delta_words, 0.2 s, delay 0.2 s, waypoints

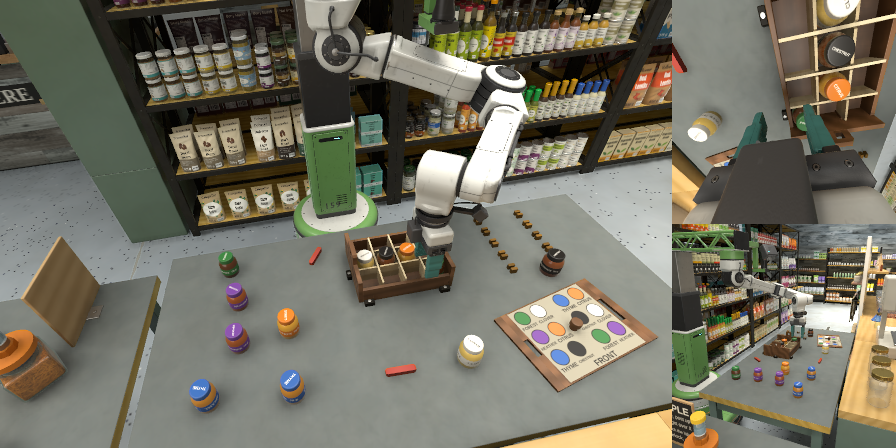R 156 583 528, 0 100 0, -17 0 99, 54. Base. Camera 689, -4 66 75, 100 7 0

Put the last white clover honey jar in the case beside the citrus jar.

R right 36 near 101 tipaway 0 B501500500
